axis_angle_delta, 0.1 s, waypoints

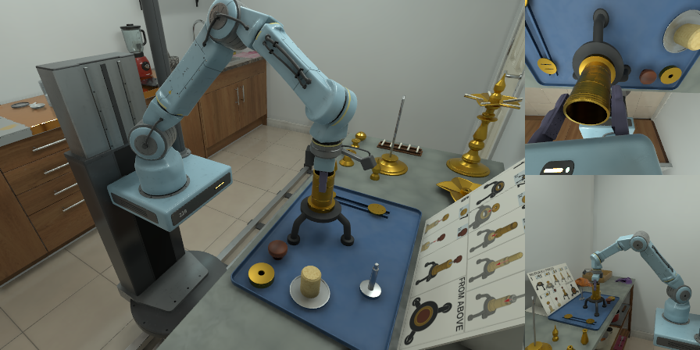R 598 38 172, 0 1 -100, 26 -97 0, 62. Base. Camera 786 -509 552, -46 71 -52, 85 53 -3

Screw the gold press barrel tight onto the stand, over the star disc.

position: 1.6 1.1 0.0; rotation: 0.00 0.00 1.00 39.7
base: 0.0 0.0 0.0
